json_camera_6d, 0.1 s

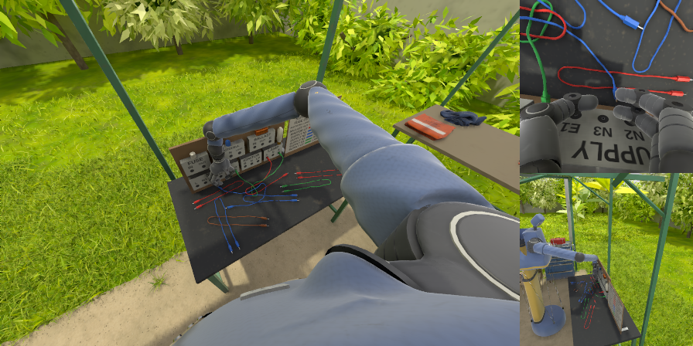R -219 45 1041, -3 63 78, -81 44 -39, 24, tips 0 -24 159, 15 22 160, -15 22 160. Base. Head -23 49. Camera 908, 0 -65 -76
{"arm": {"position": [-0.219, 0.045, 1.041], "rotation": [0.584, 0.642, -0.496, -0.811, 0.438, -0.387], "gripper": 0.024, "thumb": [0.000, -0.024, 0.159], "index": [0.015, 0.022, 0.160], "middle": [-0.015, 0.022, 0.160]}, "base": [0.000, 0.000, 0.000], "head": [-0.407, 0.851]}

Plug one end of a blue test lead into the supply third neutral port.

{"arm": {"position": [-0.203, 0.059, 1.034], "rotation": [0.758, 0.506, -0.412, -0.652, 0.569, -0.501], "gripper": 0.025, "thumb": [0.000, -0.024, 0.159], "index": [0.015, 0.022, 0.160], "middle": [-0.015, 0.022, 0.161]}, "base": [0.000, 0.000, 0.000], "head": [-0.406, 0.851]}
